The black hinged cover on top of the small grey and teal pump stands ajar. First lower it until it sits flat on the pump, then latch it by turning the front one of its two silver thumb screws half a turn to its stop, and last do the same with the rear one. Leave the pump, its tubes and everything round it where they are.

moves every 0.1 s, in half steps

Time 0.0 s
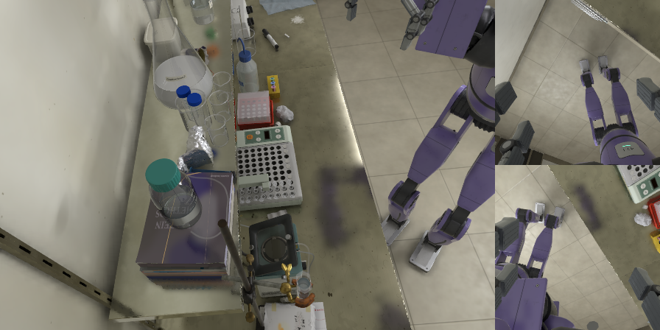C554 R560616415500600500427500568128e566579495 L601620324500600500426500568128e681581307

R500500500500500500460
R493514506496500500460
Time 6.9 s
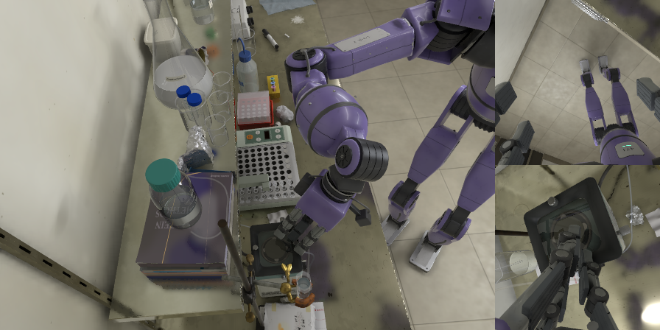C554 R507678328452586483546541578006e523645419 L601620324500600500426500568128e681581307

R500502500497518497500
hold
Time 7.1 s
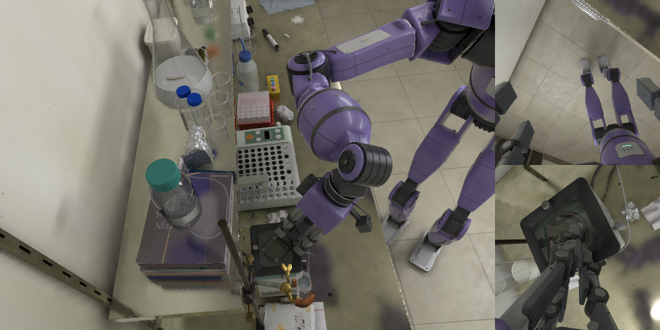C554 R507678329451586488555541572006e524645417 L601620324500600500426500568128e681581307

hold
hold
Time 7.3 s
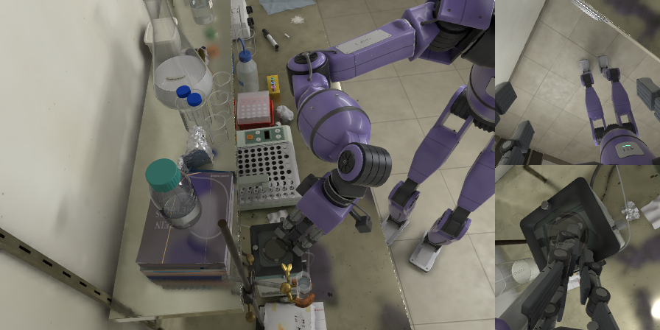C554 R507678328451586488556542572013e524645417 L601620324500600500426500568128e681581307

hold
R500502500498496499500
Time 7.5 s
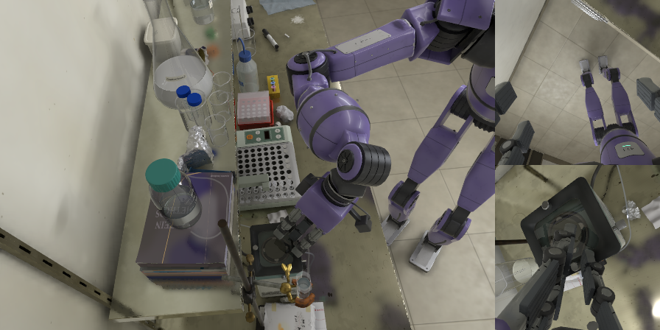C554 R507678328452587487556542572016e523645417 L601620324500600500426500568128e681581307

R498502499500480500500
R496500499503460503500
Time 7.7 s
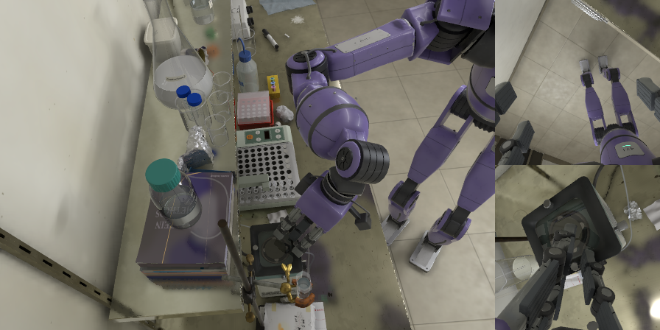C554 R507678328453587484551542575016e523645419 L601620324500600500427500568128e681581307

R494500498504444506500
R494500498504434506500
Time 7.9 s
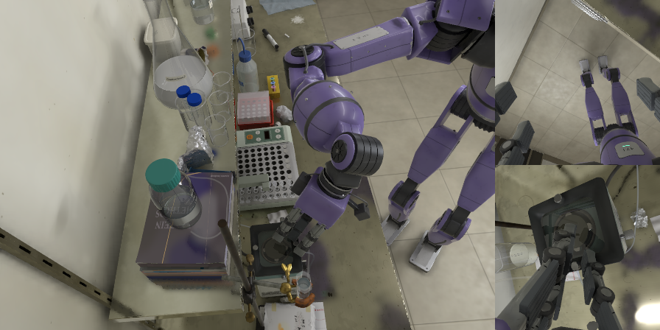C554 R507678328455586476533542585016e521645424 L601620324500600500426500568128e681581307

R493500495504430506500
R496500494504430506500
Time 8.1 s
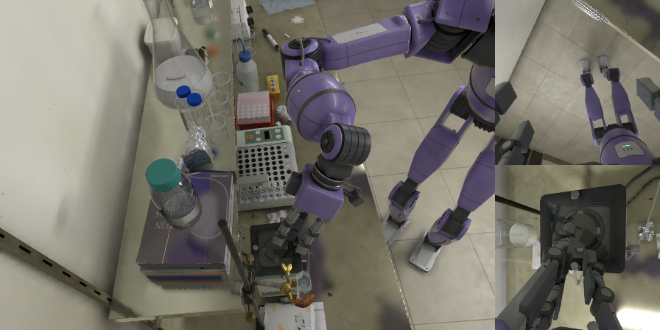C554 R506678328461585466509540591016e520644430 L601620324500600500426500568128e681581307

R496500494503430508500
R498500495501430509500
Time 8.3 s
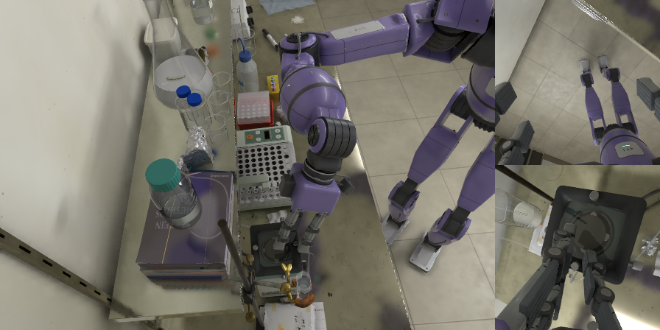C554 R506678327467585460490539591016e519644435 L601620324500600500426500568128e681581307

R498500495499430508500
R498500495500430506500
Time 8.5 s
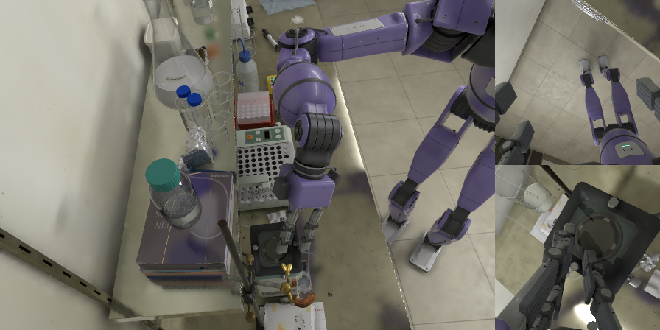C554 R505678327478584450458538583016e519644440 L601620324500600500426500568128e681581307

R500500494499430508500
R500502494499434508500
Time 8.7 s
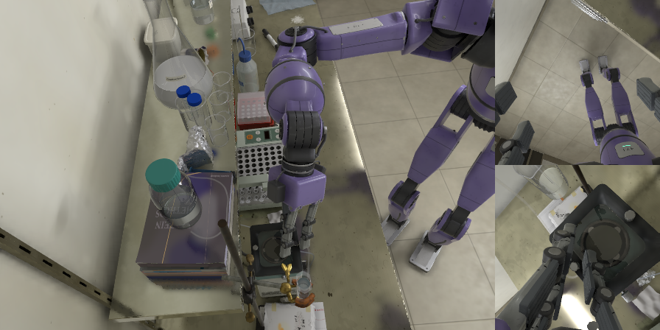C554 R505678326490584446437537568016e519644441 L601620324500600500426500568128e681581307

R501502496497446507500
R501504496498460506500
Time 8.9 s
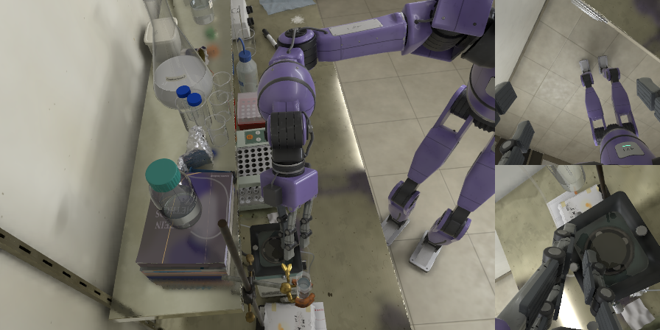C554 R506678325500583444423535553016e519645441 L601620324500600500426500568128e681581307

R501504498499480502500
R501504498500494500500
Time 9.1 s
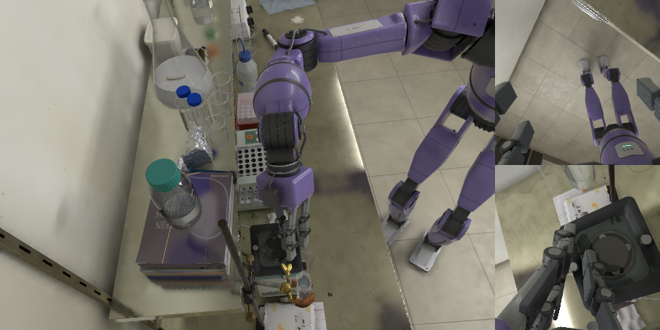C554 R506678325504583444418535546016e519646440 L601620324500600500426500568128e681581307

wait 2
R500502500
R500500500500500500484
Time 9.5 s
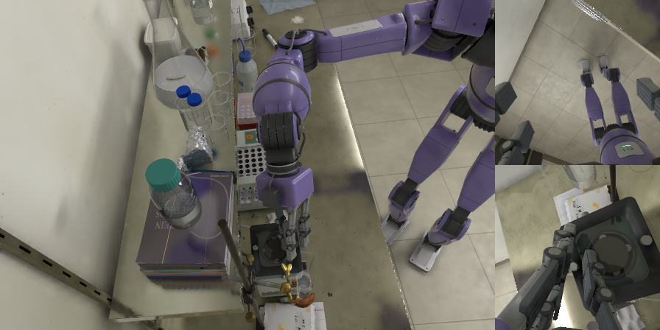C554 R506678325505583444418535545016e519646440 L601620324500600500426500568128e681581307

hold
hold
hold
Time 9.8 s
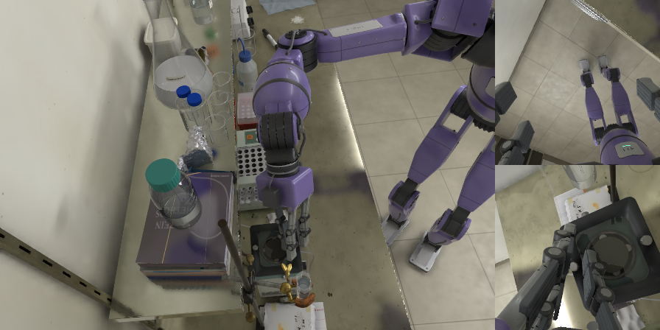C554 R506678325504583444418535545014e519646440 L601620324500600500426500568128e681581307

hold
hold
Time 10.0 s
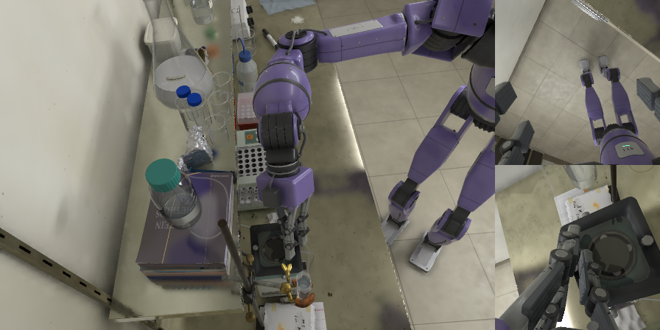C554 R506678325505583444418535545007e519646440 L601620324500600500426500568128e681581307

R499500502502502501500
R499500502502514501500
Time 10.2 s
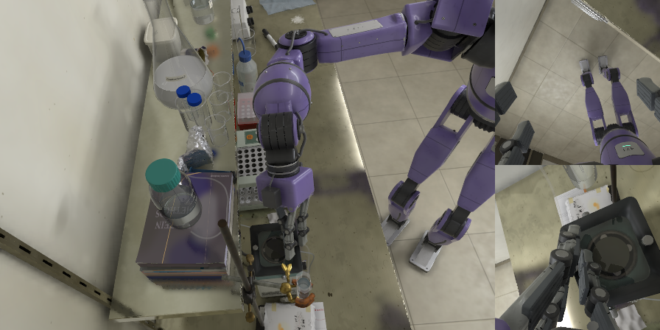C554 R506678325505583444418535545007e519646440 L601620324500600500426500568128e681581307

R499500504501530498500
R498502506501542496500
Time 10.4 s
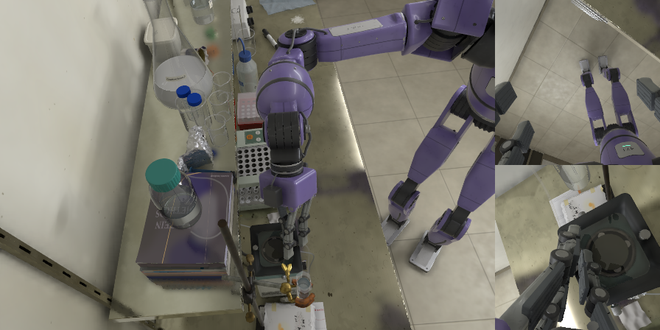C554 R506678325499583444424535554007e519645441 L601620324500600500426500568128e681581307

R498502506502548494500
R498502506503552493500
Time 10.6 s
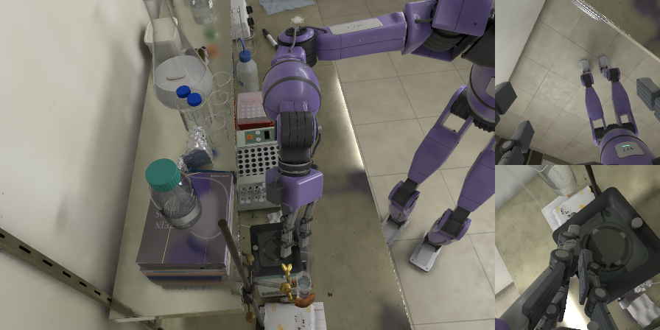C554 R506678326490583446436536568006e519644442 L601620324500600500426500568128e681581307

R498502506501552492500
R498502506500552494500
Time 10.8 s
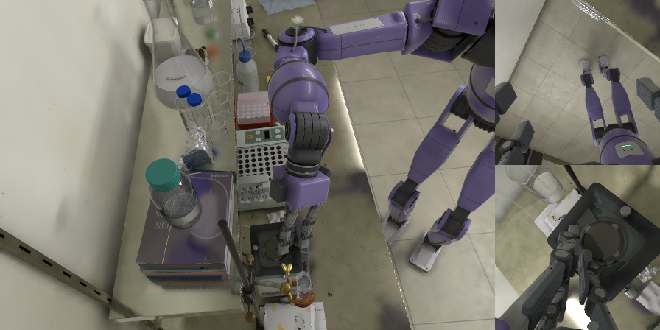C554 R506678326481584449452538579006e519644440 L601620324500600500427500568128e681581307

R500502506500552494500
R500502506499552491500
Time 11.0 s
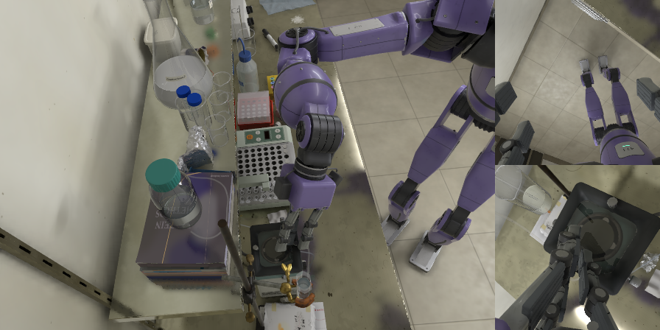C554 R506678327472584453470539587006e519643438 L601620324500600500426500568128e681581307

R500502504499552491500
R500502504498552493500
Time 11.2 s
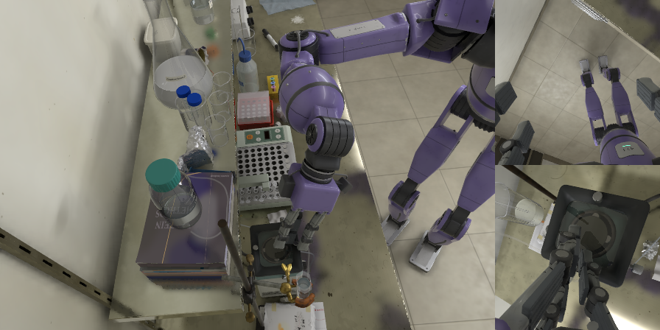C554 R506678327468585458485539591006e520643435 L601620324500600500426500568128e681581307

R500502504498552493500
R500502504496548494500
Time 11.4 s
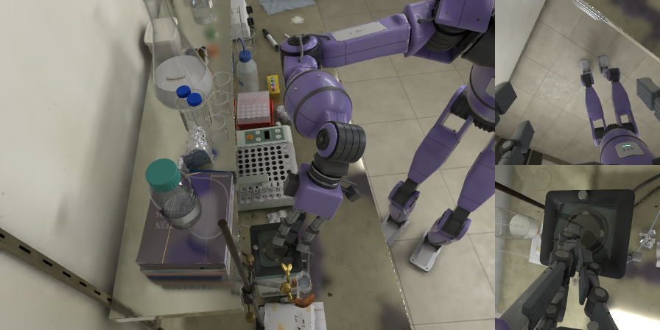C554 R506678328460585467509540591006e520643430 L601620324500600500426500568128e681581307

R501502503496544494500
R501502503496540494500
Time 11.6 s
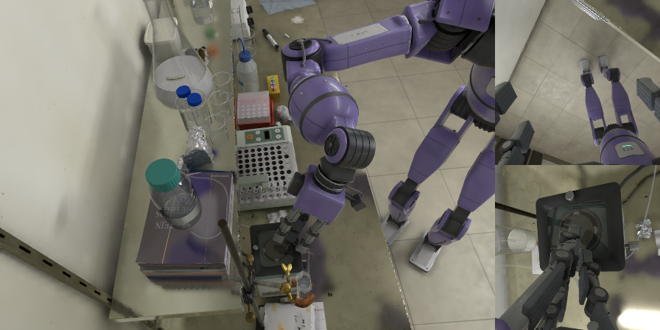C554 R506678328457585471521541589006e521644426 L601620324500600500426500568128e681581307

R501502503495538496500
R501502503495534496500
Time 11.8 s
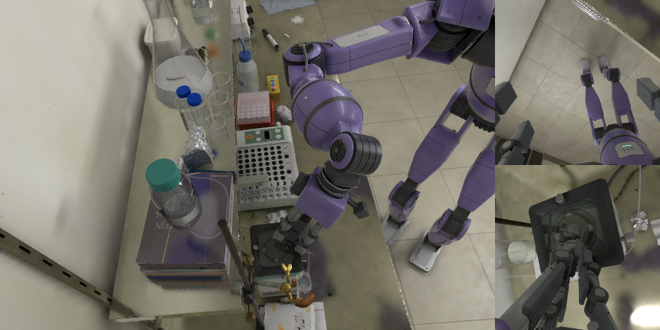C554 R506678328454586477535541584006e522644423 L601620324500600500426500568128e681581307

R501502503497530497500
R502502501497524497500
